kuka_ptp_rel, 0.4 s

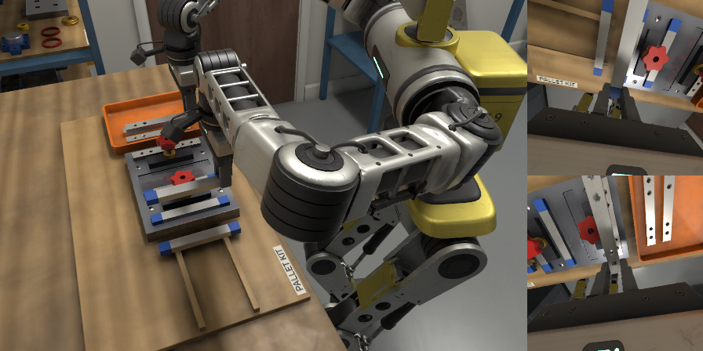R joints 117 22 -115 89 -64 77 39, 469 -85 980, 0 0 -100, 34 -94 0, 19. L joints 108 38 -99 113 -77 85 93, 393 118 979, 2 -2 -100, 35 -94 3, 19. Torso joints 372. Base. Camera 340 728 1520, -2 -75 -67, -100 3 0

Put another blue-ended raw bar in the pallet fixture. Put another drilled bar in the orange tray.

R: PTP_REL {A1 -0.87, A2 9.75, A3 -2.60, A4 -5.27, A5 -2.11, A6 2.65, A7 -14.03}
R: GRIP(0.1)
L: PTP_REL {A1 -2.17, A2 -16.90, A3 1.11, A4 -15.18, A5 0.04, A6 -1.95, A7 1.76}
L: GRIP(0.2)
